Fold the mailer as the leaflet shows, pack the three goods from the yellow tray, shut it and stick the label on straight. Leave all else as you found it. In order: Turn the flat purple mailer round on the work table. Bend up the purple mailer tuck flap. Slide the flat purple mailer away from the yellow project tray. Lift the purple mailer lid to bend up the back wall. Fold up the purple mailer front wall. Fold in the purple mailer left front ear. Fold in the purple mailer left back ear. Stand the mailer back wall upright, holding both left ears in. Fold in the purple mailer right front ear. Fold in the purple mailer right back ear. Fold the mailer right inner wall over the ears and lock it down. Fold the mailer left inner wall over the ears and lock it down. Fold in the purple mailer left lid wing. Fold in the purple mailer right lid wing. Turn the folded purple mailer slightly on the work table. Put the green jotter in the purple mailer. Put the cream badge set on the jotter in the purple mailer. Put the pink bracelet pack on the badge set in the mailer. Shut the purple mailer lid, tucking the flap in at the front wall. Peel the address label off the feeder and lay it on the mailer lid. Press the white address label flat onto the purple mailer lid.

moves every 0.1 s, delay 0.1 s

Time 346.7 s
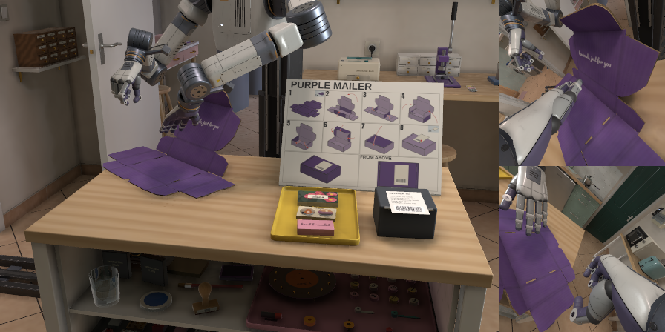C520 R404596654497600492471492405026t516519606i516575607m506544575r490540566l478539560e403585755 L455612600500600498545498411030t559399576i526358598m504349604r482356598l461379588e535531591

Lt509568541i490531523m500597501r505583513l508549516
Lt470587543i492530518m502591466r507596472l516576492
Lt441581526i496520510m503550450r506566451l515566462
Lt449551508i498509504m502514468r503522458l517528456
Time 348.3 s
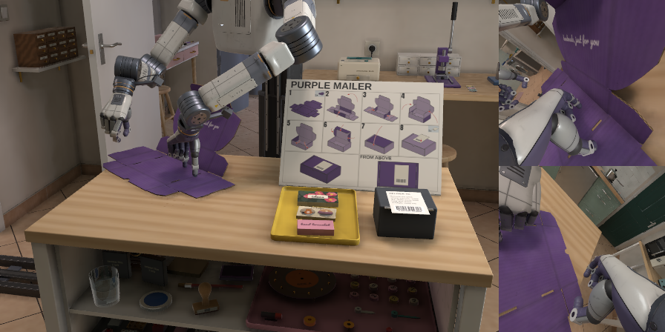C520 R401619621491599506487505401026t516519606i516575607m506544575r490540566l478539560e408580723 L454632606501600499544498410049t515497624i515410626m506457574r490460566l478461560e529541594

R496533455505493503500 L500511499m500500501
R496531459504494503500e515476451 L500513500
R496520475502497502500e509482470 L501514500
R496508490 L501513499t500499500i499499500
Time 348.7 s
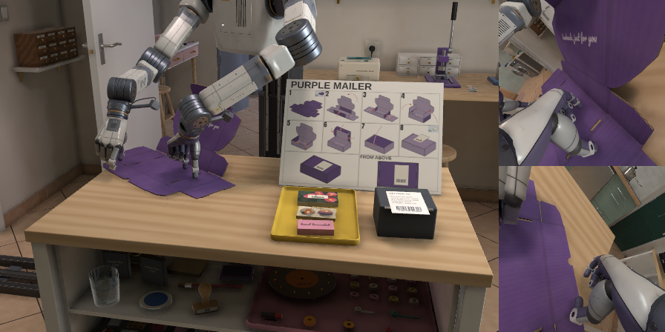C520 R401631605487598512495511401026t516519606i516575607m506544575r490540566l478539560e414571705 L453632606499600500544501410050t515498624i516410625m506457575r490460566l478461560e529542594

R498502498
Li498499500
Lt500498500i498498500
hold
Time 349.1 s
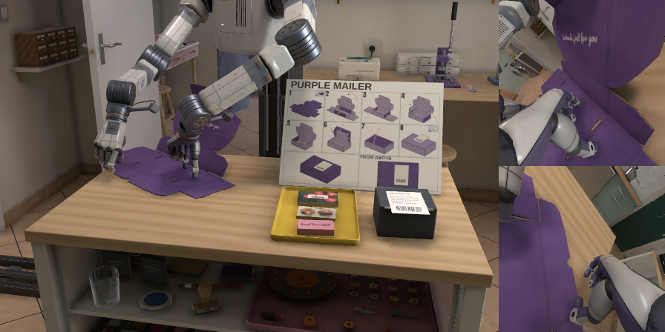C520 R401631605486598511495510401026t516519606i516575607m506544575r490540566l478539560e414571705 L454632606499600500544501410050t515498624i516410625m506457575r490460566l478461560e529542594

R498502497 Lt500497500i498498500
R498503497 Li498498500
R498502497
R498502498 Lt500497501
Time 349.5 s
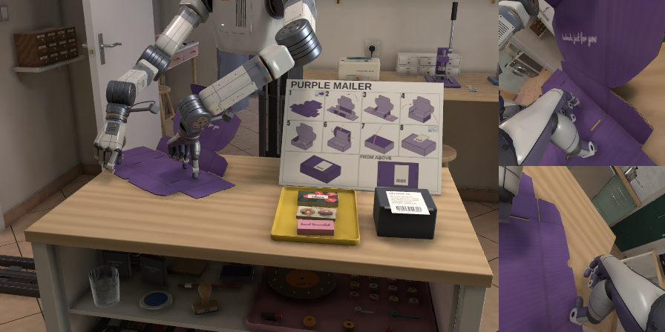C520 R400631605486598511495510401026t516519606i516575607m506544575r490540566l478539560e415571704 L454632606499600500543501410050t515498624i515410625m506457575r490460566l478461560e529542594

Li498498500
hold
R499504499
R501511500e498500501 Lt500497500i498497500
R502516502e496499502
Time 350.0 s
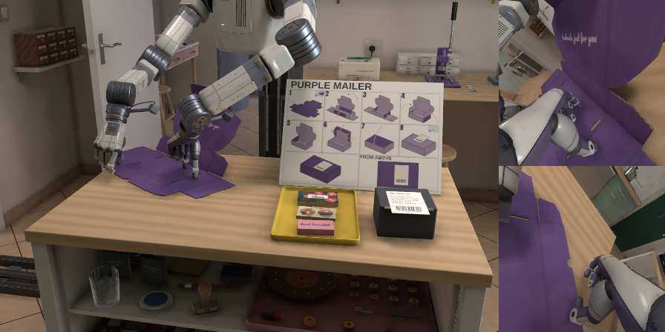C520 R401633605486598511495510401026t516519606i516575607m506544575r490540566l478539560e414571704 L454632606500600500543500410050t515498625i515410625m506457575r490460566l478461560e529542594

R500513501e496499502 Lt500497500
R501509501e497500502 Lt500497500
R503506503e496501504
R505503504e495502507
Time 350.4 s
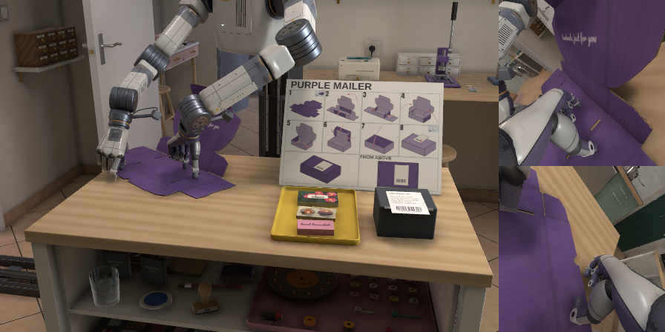C520 R402636606486598511495510401026t516519606i516575607m506544575r490540566l478539560e413571705 L454632606500600500543500410049t515497624i515409626m506457575r490460566l478461560e529542594

R505503504 Li497498500
R503503503i500501501
hold
Ri500498500 Li498497499
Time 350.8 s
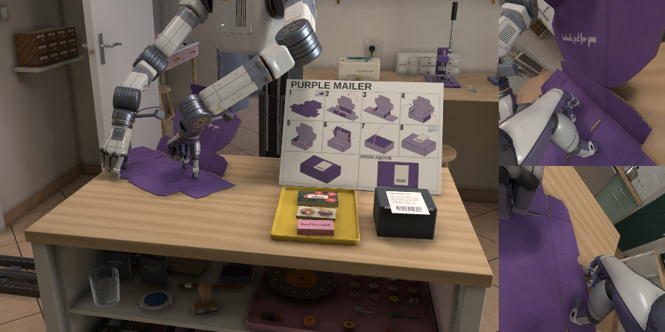C520 R403636608486599510494510401027t516519606i516577608m506544575r490540566l478539560e412572708 L454632606499600501543501410049t515497624i515410626m506457575r490460566l478461560e529542594

hold
hold
R501501499i501497500 Lt501496501
R501499499i501496500
R501496499
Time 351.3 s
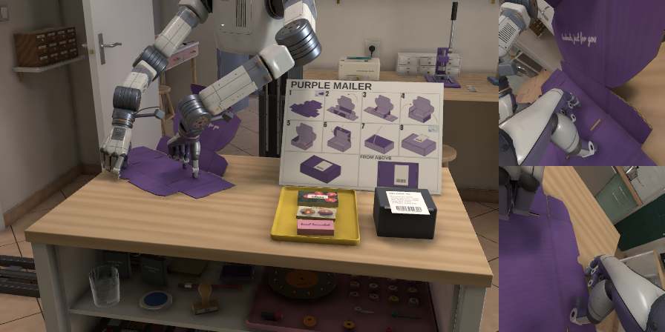C520 R403636608486599511494510401027t516519606i516578608m506544575r490540566l478539560e411572708 L454632606500600500543500410050t515497624i515409625m506457575r490460566l478461560e529542594

R501492499i501495499
R502489500501500498500i501494498
R503486501502500496500
R506483502503500494500i501493497 Lt501497500
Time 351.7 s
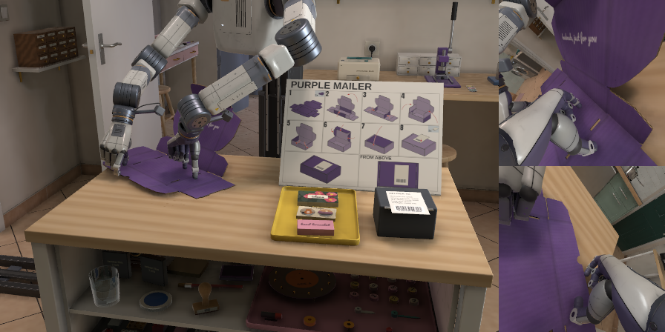C520 R404633609487599511494511401027t516519606i516578609m506544575r490540566l478539560e410572708 L454632606500600500543500410049t515497625i515409625m506457575r490460566l478461560e529542594

R508481503504500492500i501493497
R511482506505500491500 Li498499500
R513484508506501491500
R514486510508501491500i501493497 Li498500500
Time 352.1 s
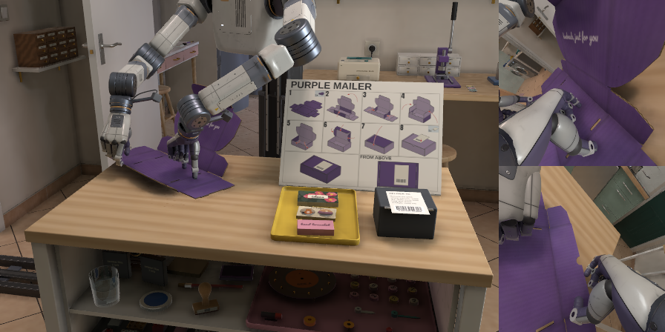C520 R406626611497598517494517402027t516519606i516577608m506544575r490540566l478539560e408570708 L453632606500600500543500410050t515497624i515408625m506457575r490460566l478461560e528542594

R515490512510501491500 Li498500501
R515494513511499491500
R514497513511498491500i501494499 Li498501501
R512502512509497492500i501495499 Li499500500
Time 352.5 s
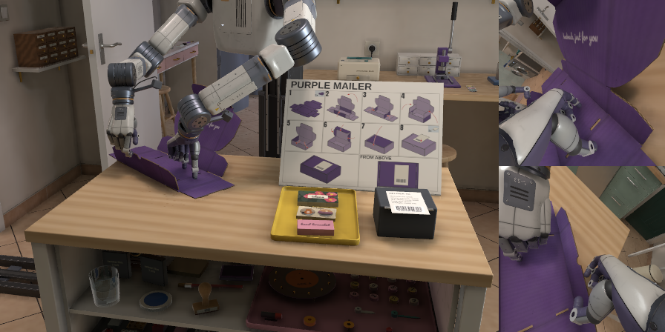C520 R414620618510594532496532405025t516519606i517574606m506544575r490540566l478539560e408568707 L454632606500600500543500410049t515496624i515408626m506457575r490460566l478461560e529542594

R511506511508497492500 Lt500493500i500505500m500500499r500499499l501500499
R510509510507498493500i501497500 Lt501486500i501512500m500500497r500500497l501500497
R508510508507498494500i500499501 Lt501481499i501518500
R507511506506498495500 Lt501484500i501516500m500500497r500500497l501500497
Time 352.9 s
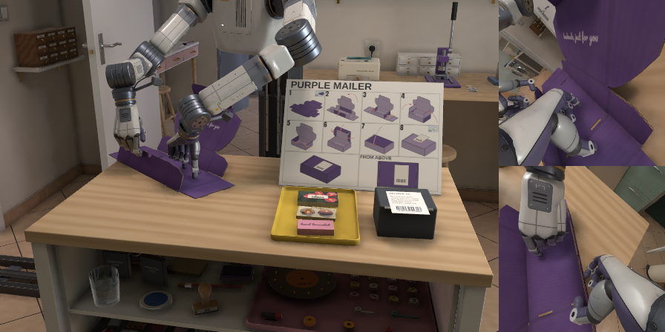C520 R418622623518589542502542409024t516519606i517571606m506544575r490540566l478539560e409568706 L453632606500600500543500410048t515495624i515409625m506456573r490460564l479461558e528542594

R505511505505499496500i499501501 Lt500490500i500512500m500500497r500500497l501500497
R504509503i499502502 Lt500498501i500508501m500500497
Ri499503502 Lt500501501i500505501m500500497r500500497l500500498
R501504499501500499500i499504502 Lt500502500i500503500m500500497r500499498l500499498
